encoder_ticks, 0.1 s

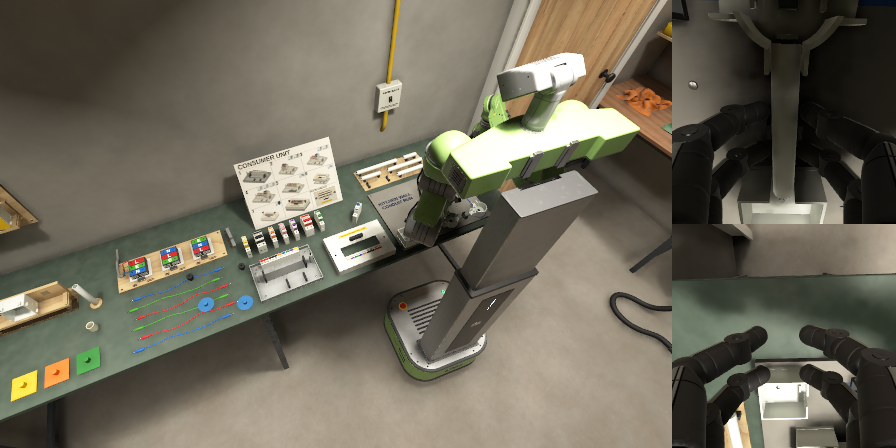R joints 15 -25 96 33 132 132 -68, 472 -304 980, 0 0 -100, -100 -7 0, 24, tips 18 -20 146, 18 20 146, -18 21 147, -18 -20 147. L joints -48 -33 59 80 46 -132 10, 306 -40 883, 5 0 -100, -7 100 0, 23, tips 19 20 146, 18 -19 147, -18 -19 146, -18 19 146. Torso joints 775. Base. Camera -531 752 2161, 56 -20 -80, -34 -94 -1
2221,1769,3144,2423,3545,3554,1278,24,18,-20,146,18,20,146,-18,21,147,-18,-20,147,1498,1676,2716,2961,2569,549,2161,23,19,20,146,18,-19,147,-18,-19,146,-18,19,146,775,0,0,2048

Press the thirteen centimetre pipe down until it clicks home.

2221,1769,3144,2423,3545,3554,1278,24,18,-20,146,18,21,146,-18,21,147,-18,-20,147,1498,1676,2716,2960,2569,549,2161,25,19,20,146,18,-21,147,-18,-20,146,-18,21,146,775,0,0,2048
